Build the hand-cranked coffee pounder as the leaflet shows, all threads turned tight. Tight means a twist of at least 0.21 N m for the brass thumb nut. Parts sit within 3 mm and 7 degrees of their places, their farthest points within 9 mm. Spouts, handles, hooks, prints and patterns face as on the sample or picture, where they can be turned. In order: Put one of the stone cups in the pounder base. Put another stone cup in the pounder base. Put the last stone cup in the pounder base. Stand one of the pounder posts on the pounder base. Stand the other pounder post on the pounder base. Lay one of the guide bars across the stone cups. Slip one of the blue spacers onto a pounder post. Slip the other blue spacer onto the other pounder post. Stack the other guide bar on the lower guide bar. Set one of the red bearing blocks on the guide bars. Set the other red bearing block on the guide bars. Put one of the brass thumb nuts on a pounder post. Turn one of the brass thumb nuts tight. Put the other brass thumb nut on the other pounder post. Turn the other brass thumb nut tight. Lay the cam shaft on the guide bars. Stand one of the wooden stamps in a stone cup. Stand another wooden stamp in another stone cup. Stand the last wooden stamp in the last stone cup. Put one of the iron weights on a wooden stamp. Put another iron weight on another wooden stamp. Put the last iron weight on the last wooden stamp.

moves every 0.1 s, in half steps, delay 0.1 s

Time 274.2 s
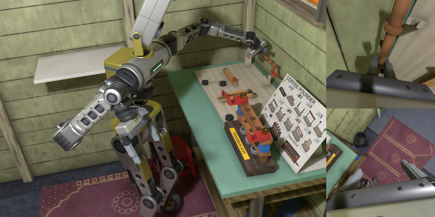C535 R473690462537591479452500412110e402690487 L637746734551575543424562483017e540685706

L503384462494500502500
L504390456494500502500
L502400448493498500500
L500422432491498502500
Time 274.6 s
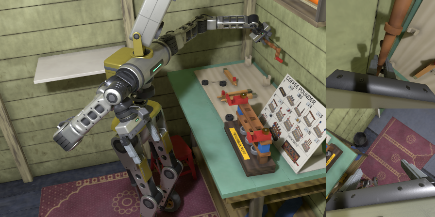C535 R473690462537591479452500412110e402690487 L637721725550577539423560480017e537682708

L498450413489500506500
L495476392488500507500e524484479
L491494381486500508500e524484479
L485500375486500508500e521484479
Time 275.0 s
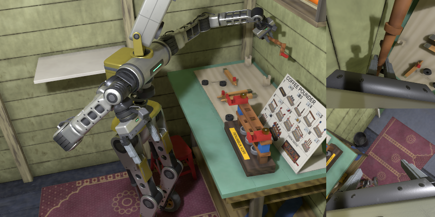C535 R473690462537591479452500412110e402690487 L636712704547582533421555475017e541679705

L479502375489500509500
L473500377489500509500
L470502376489500509500
L472502378492500509500
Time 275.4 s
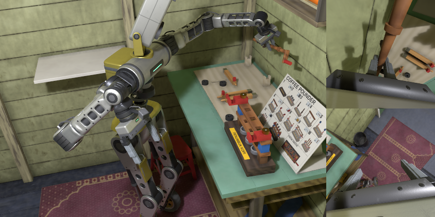C535 R473690462537591479452500412110e402690487 L631712677541587525417548470017e546676700

L474502378493500508500
L473502377495502506500
L472502378496502508500e536480442
L468498380498500507500e534478439
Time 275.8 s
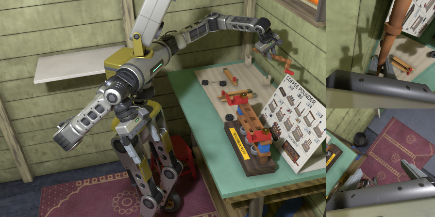C535 R473690462537591479452500412110e402690487 L624713649536591522415542468017e554674690

L465498383499500506500e533480432
L458500383501502504500
L452500388502502506500
L446500390504502505500
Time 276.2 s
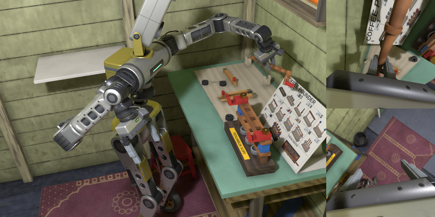C535 R473690462537591479452500412110e402690487 L616712623532592522413538469017e561669675

L441500394506502501500
L436500398507504500500
L433504400509504498500e507484414
L433512403511504494500e500476404
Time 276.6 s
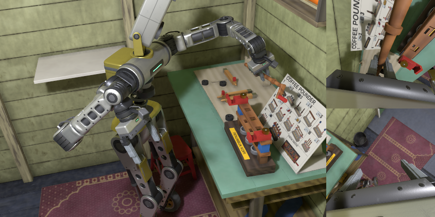C535 R473690462537591479452500412110e402690487 L602713600532591526412539473017e565667658

L437522405513504490500e489468397
L442536408513504485500e483480389
L444546412515504481500e476498384
L445552419516504478500e465502383
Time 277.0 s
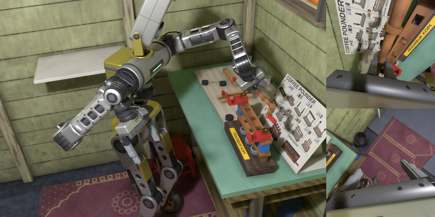C535 R473690462537591479452500412110e402690487 L590717582539586533415548478017e563662635

L447554428516504475500e459514388
L457550445513504477500e464528411
L469550463509504483500e472532438
L484544482
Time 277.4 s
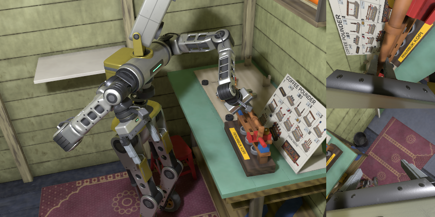C535 R473690461537591479452500412110e402690487 L578731565556572542425565488017e555665611

L494536495500502497500
L499526498
L500518500
L500508500
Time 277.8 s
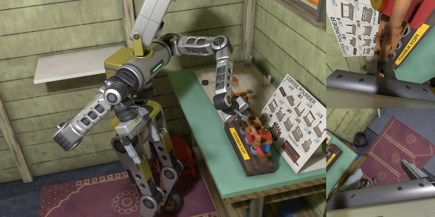C535 R473690462537591479452500412110e402690487 L576738564558570542427567489017e553671606

hold
hold
L500502500
L499506498
L497514500501500502500
